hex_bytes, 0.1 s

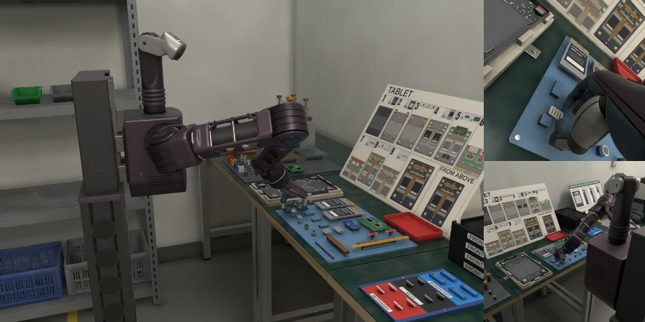R 147 560 1336, -1 100 5, 98 0 19, 8, tips 14 23 90, 15 52 91, 5 37 62, -8 34 55, -18 33 50. Base. Camera 565, -1 28 96, 100 2 0

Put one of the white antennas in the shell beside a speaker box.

800800800800800800EDE8008157F98007F17FE8008008008007F77F07FF7F67F0800800800
